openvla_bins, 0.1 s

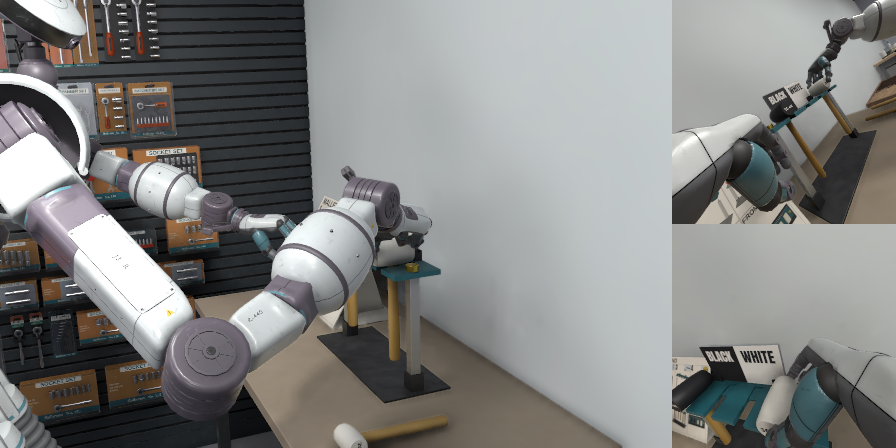R 123 48 1506, -17 58 80, 92 -19 34, 54, tips 21 7 153, 20 107 154, 9 56 79. L -113 93 1853, 57 82 -1, -76 53 38, 20, tips 22 -38 153, 30 -78 155, 6 -78 155. Base. Camera 693, -4 -98 -22

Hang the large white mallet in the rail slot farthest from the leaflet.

129 128 128 128 128 128 83 128 128 128 128 128 128 128 128 128 128 128 128 128 128 128 42 128 128 128 128 128 128 128 128 128 128 128 128
